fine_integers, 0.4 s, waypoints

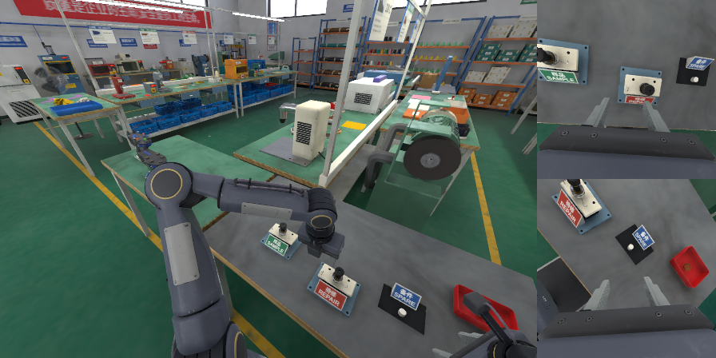R 383 -167 151, 38 19 -91, 82 -53 23, 60. L 411 142 155, 22 -8 -97, 2 -100 9, 59. Base. Camera 42 55 666, 66 50 -57, 61 -79 0
38266,-16741,15116,26348,15172,6742,6011,41076,14200,15518,30388,503,3359,5936,0,0,0

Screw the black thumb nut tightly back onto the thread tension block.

38300,-16835,15105,26357,15161,6746,6011,38996,18759,16629,29285,2225,5326,5936,-14,-28,1
